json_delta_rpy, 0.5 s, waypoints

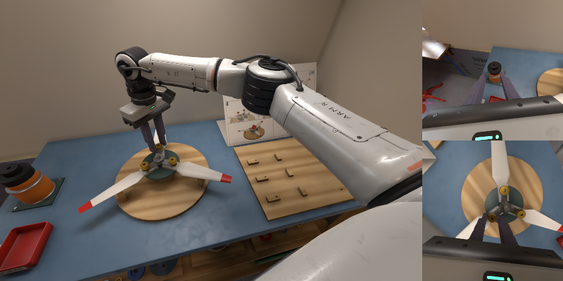R 585 -74 107, 0 0 -100, -48 88 0, 32. L 542 304 225, 74 9 -67, 12 -99 0, 43. Base. Head -28 42. Camera 144 -39 493, 66 -35 -67, -47 -88 0

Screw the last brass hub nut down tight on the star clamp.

{"right": {"position": {"x": -0.1, "y": 0.3, "z": -0.1}, "rotation": {"roll": -0.4, "pitch": -0.3, "yaw": 1.0}, "grip": 0.00}, "left": {"position": {"x": 0.0, "y": 0.1, "z": -0.1}}, "base": {"forward": 0.1, "left": 0.0, "turn_left": 0.0}}
